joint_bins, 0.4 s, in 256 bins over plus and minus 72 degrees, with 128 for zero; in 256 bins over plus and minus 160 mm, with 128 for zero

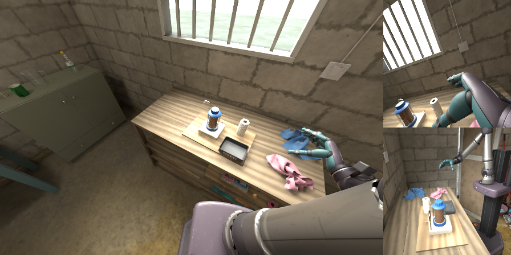R joints 76 10 10 126 89 74 -75, 393 -196 323, 60 67 -44, 80 -52 29, 96, tips 15 -12 123, 21 106 124, 4 106 125, -13 107 122, -28 104 102. Torso joints 679. Base. Camera 16 163 743, 65 13 -75, 20 -98 0

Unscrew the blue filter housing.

128 128 128 128 128 128 128 255 128 128 128 128 128 128 128 128 128 128 128 128 128 128 128 128 139 196 128
